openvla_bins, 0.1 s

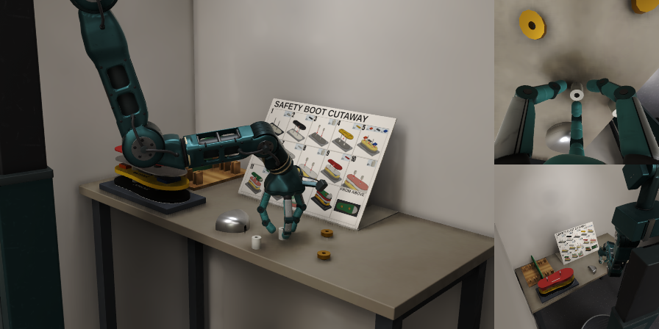R 87 155 1584, -1 96 27, -78 16 -60, 38, tips 0 -27 152, 24 14 152, -24 14 152. Base. Camera 662, 0 -96 -27

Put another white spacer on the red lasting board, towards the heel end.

128 128 128 128 128 128 62 128 130 128 126 127 128 130 127 128 128 128 128
